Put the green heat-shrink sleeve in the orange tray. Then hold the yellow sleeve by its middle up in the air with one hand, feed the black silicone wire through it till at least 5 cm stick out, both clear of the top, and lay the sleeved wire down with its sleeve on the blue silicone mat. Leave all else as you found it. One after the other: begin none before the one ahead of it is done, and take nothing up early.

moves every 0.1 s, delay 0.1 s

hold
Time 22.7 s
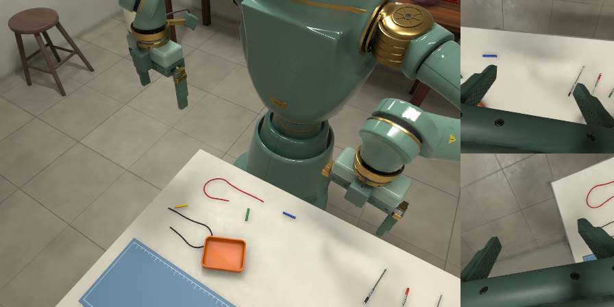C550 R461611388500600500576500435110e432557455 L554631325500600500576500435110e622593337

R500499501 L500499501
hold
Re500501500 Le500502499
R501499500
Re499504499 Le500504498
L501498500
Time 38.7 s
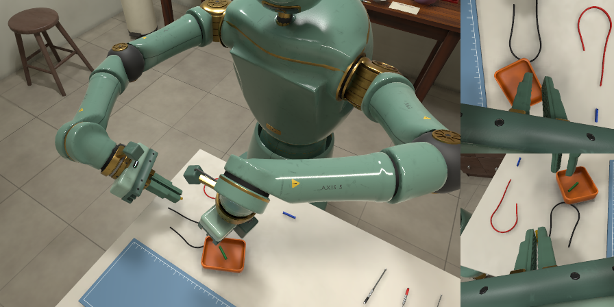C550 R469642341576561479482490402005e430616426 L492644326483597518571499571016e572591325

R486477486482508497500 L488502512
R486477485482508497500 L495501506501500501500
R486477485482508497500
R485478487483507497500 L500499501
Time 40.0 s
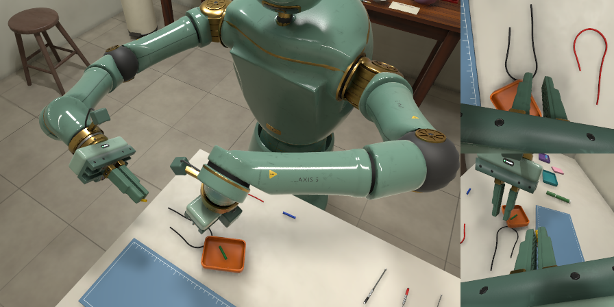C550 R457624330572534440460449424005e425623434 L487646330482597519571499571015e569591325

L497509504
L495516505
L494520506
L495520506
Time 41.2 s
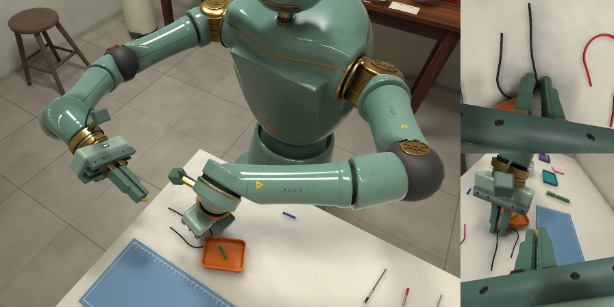C550 R457624330572534440460449424005e425623434 L484657333482597519571500571010e566596324

hold
L500502500500500500497
hold
hold
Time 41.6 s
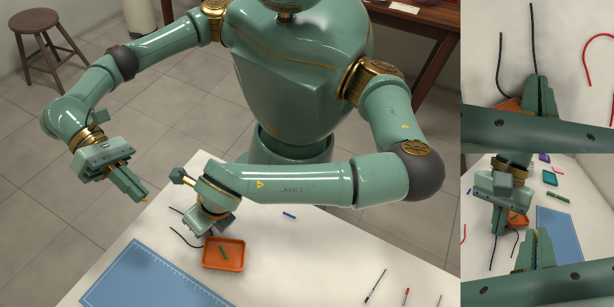C550 R457624330572534440460449424005e425623433 L485657333482597519571500571002e566596324

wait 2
L499501501500500500505
L498499501
L497494502
L497487503
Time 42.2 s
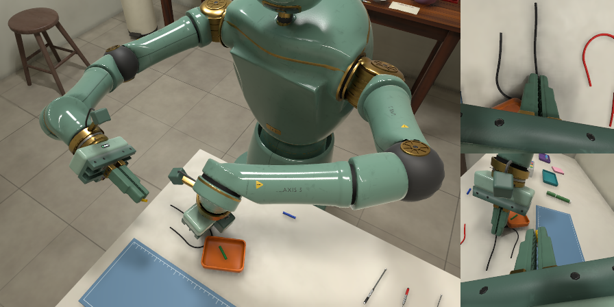C550 R457624330572534440460449424005e425623433 L484657333482597519571499571002e565596324

L498478504
L498473503
L499469502
L499467502
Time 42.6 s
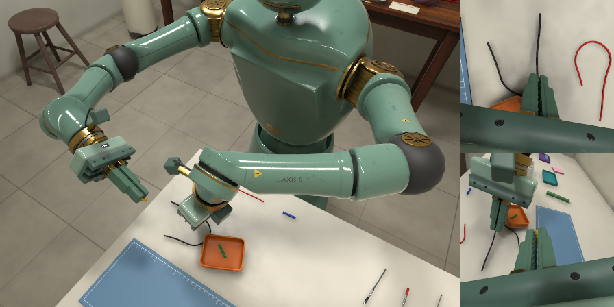C550 R457624330572534440460449424005e425623434 L483646334482596519571500571002e565590326

L500469502
L500473501
L500480501
L500487501
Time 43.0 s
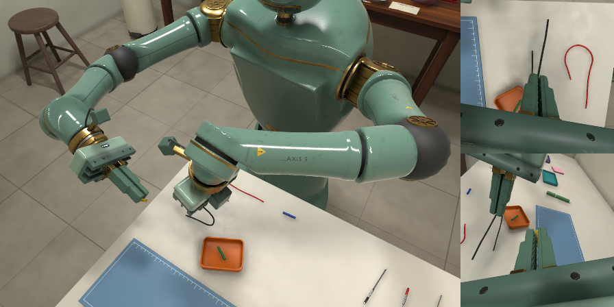C550 R457624330572534440460449424005e425623433 L483635334482596519571500570002e565585328

L500494501
hold
hold
hold
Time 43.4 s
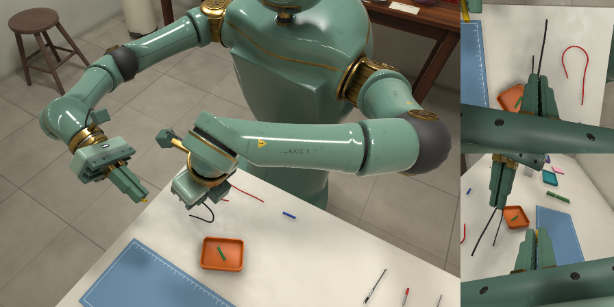C550 R457624330572534440460449424005e425623434 L482633334482596519571499570002e564584328

hold
hold
hold
hold
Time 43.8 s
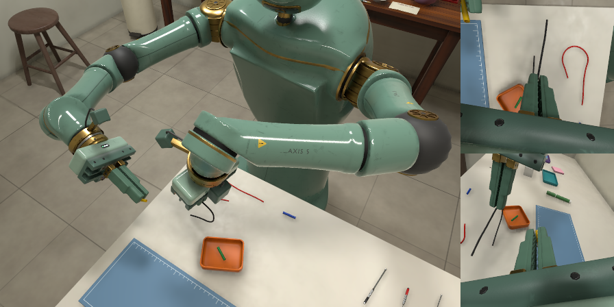C550 R457624330572534440460449424005e425623434 L482633334482596519571499570002e564584328

hold
hold
hold
hold
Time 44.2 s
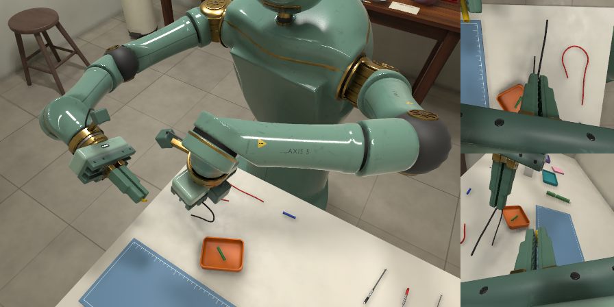C550 R457624330572534440460449424005e425623434 L482633334482596519571499570002e564584328

R501499500501501500500 L501497497499499501500
R502499500502501499500 L502495493499498502500
R504499500504502498500 L504491488500498504500
R505499499506504497500 L505489483500498506500
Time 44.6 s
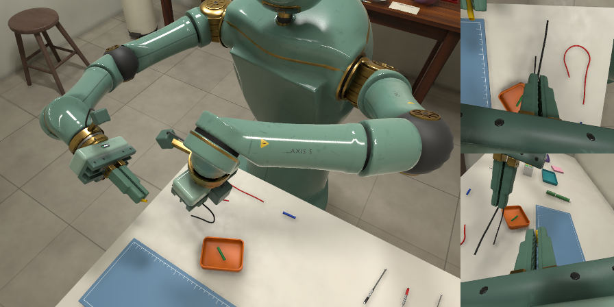C550 R458624330572535440459451423005e425622433 L483632332480596518570501572002e567584328

R506499499508505497500 L506485477499496509500
R507499499509506496500 L507483473499496510500
R507498498510507495500 L507481470499496511500
R507499498510506495500 L507482471500496510500
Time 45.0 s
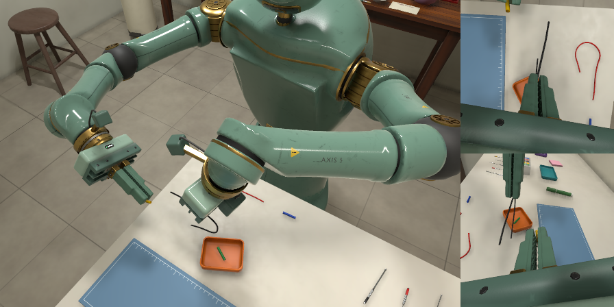C550 R460624329569538438450463421005e425620433 L485626322467593516565511575002e575586326

R506499499509505496500 L506483475500496509500
R505499500507504497500 L506486480499496507500
R504498500505503498500 L504490486499497505500
R503499500503502498500 L502493491499499504500
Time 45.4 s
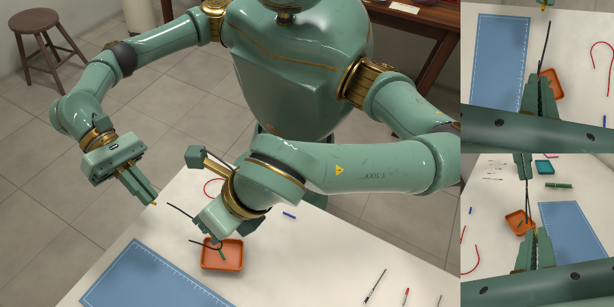C550 R462624328567542439443476422005e425618433 L488620312455588513559518578002e580588325

L501497496500499502500
L501499499
L501499501500500500500
hold
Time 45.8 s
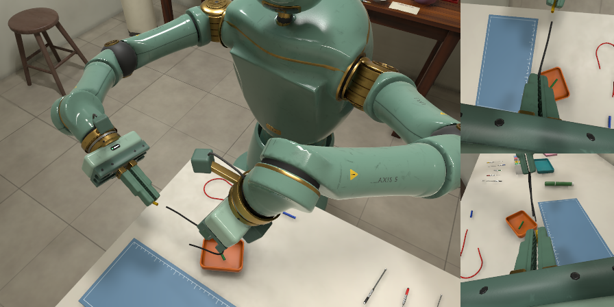C550 R463624328567542438442478422005e425618433 L488619310453587513558520579002e581588325

hold
hold
hold
hold
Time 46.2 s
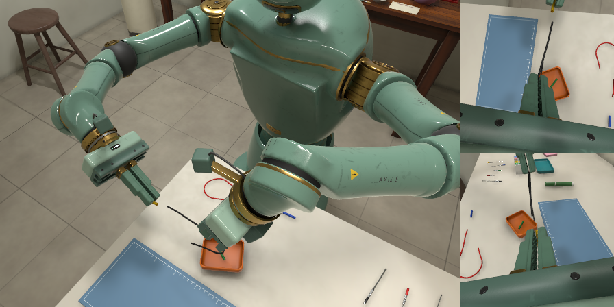C550 R463624328567542438442478422005e425618433 L488619310453587513558520579002e581588325

hold
R501499501501500501500 L500500501
L499500501
R501499500501500501500 L498501501
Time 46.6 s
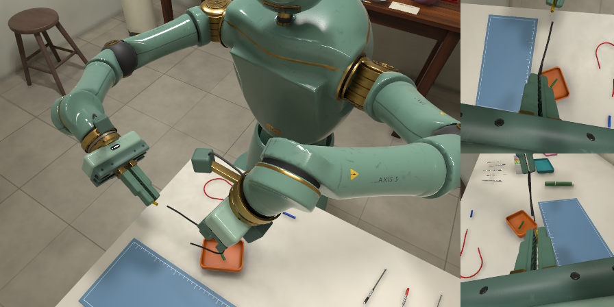C550 R463624328566543439442478422005e425618433 L488619310453587513558520579002e580588325

R500499500501500502500 L496502502
R500499501501500503500 L496503502
R500499501501500502500 L497502502
R501500501501500502500 L498501501
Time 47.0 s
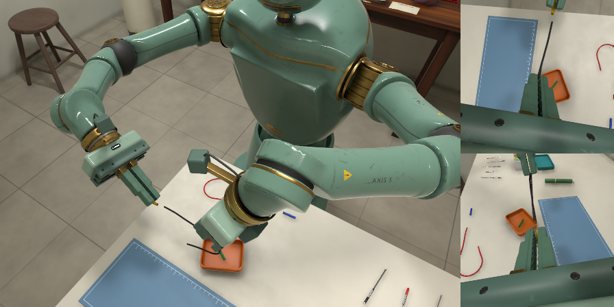C550 R463624328565546439442478421005e425616432 L486620310453587513558520579002e579588325

R501500500 L498501501
hold
hold
hold
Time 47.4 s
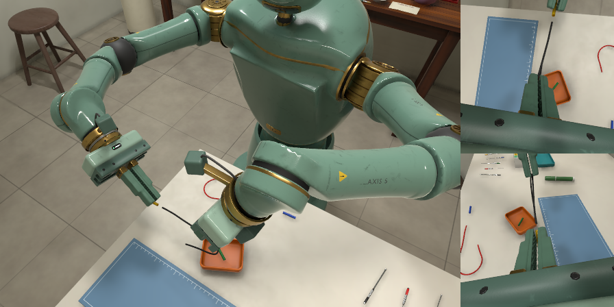C550 R463624328564547440443478421005e426616432 L486620310453587513558520579002e579589325

L500499501
R500499501500501499500 L499498502
R500499501499501498500
R500499501499501498500 L498498502
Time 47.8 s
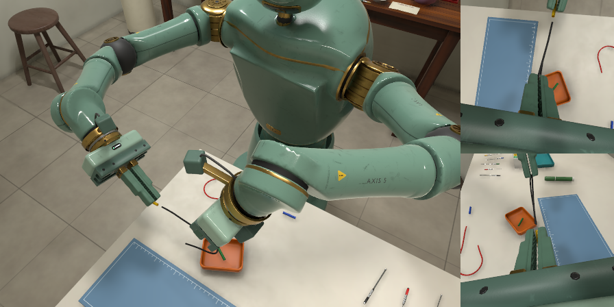C550 R463624328565546439441478422005e425616432 L485620311453587513558520579002e578588325

L498499502
R501499501499500499500
hold
hold
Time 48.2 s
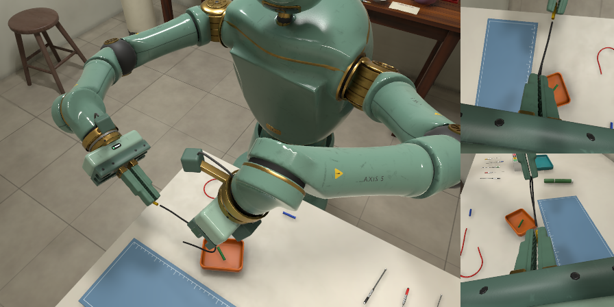C550 R463624328565544438441478422005e425617433 L485620311453587513558520579002e578588325

hold
L500499501
L499500502
R500499500501501500500 L498500502
R500499500501501501500 L497501503
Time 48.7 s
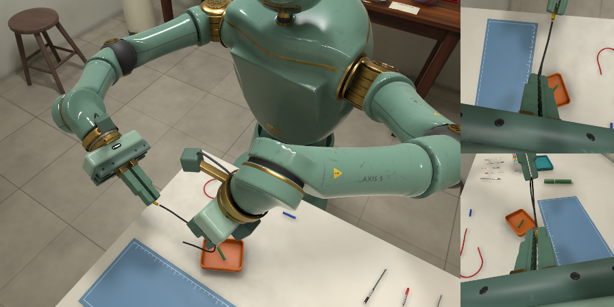C550 R463624328565545438440479422005e425617433 L484620312453587513558520579002e577588325

L497501503
L497500503
L497500503
L497500503
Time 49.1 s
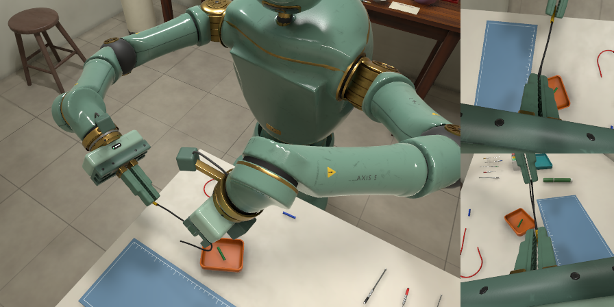C550 R463624328564545438441479423005e425617433 L483621312453587513558520579002e576588325

L497500503
hold
hold
L500499501
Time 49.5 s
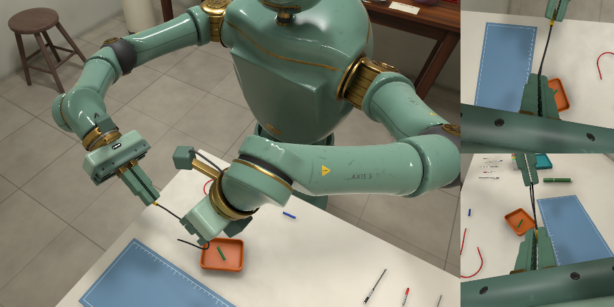C550 R463624328564545438441479423005e425617433 L482621313453587513558520579002e576588325

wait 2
L499499502
L498500503
R501499501500501500500 L495501505
L492502506
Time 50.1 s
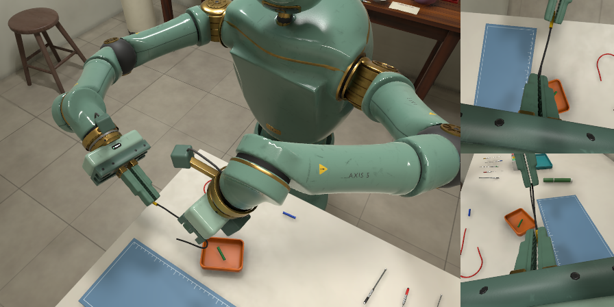C550 R463624328564545438440479423005e425617433 L480622314453587513558520579002e575588325

R500499500501502501500 L490502508
R501499500502502501500 L488502510
R501499501501502501500 L488502511
R501499501501503501500 L488502510
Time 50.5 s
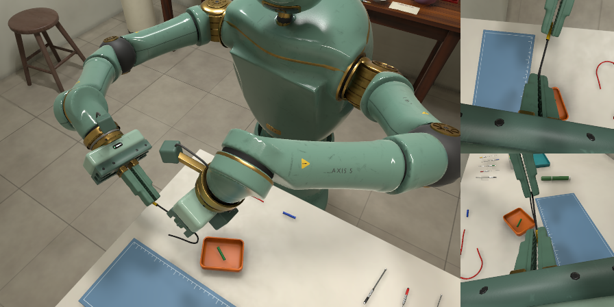C550 R463624328562547437438479424005e425616433 L475623318453587513558520579002e571588326

R500499501501503500500 L488502510
R500499500500502500500 L488502510
R500499500500501501500 L488502511
R500499501501501501500 L488502511
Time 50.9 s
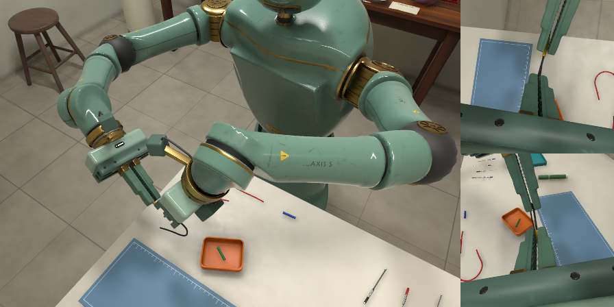C550 R463624328559548435436480426005e424615434 L469624322453587513558520579002e566588326

R501499501501500501500 L490501510
R501500501501499502500 L491501508
R501500500502499502500 L494501506
L496500504
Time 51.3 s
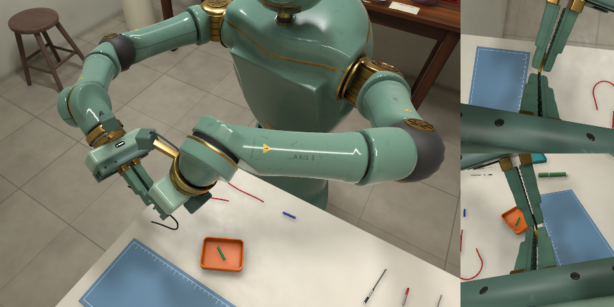C550 R463624328559551437437480425005e425614433 L466625325453587513558520579002e563588327

R501499501500500501500
R501499501500500501500
hold
hold
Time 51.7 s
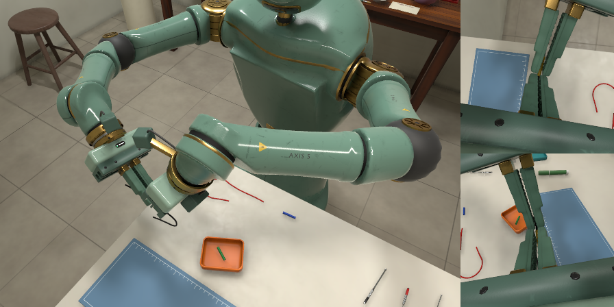C550 R463624328558552437437480425005e425613433 L465625326453587513558520579002e562588327

hold
hold
hold
hold
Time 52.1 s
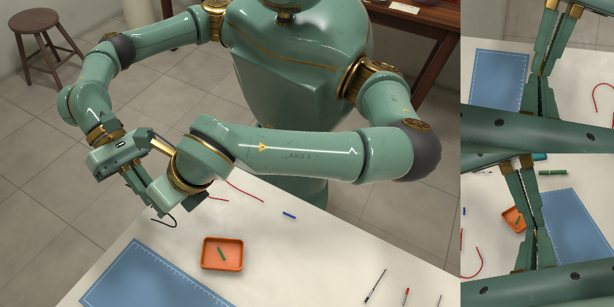C550 R463624328558552437437480425005e425613433 L466625325453587513558520579002e562588327

hold
hold
L500499501500500500514
hold
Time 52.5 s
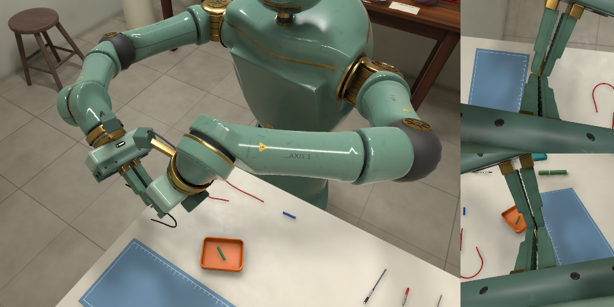C550 R463624328558552437437480425005e425613433 L465625325453587513558520579016e562588327

hold
L501499501
L502498501
L503495500
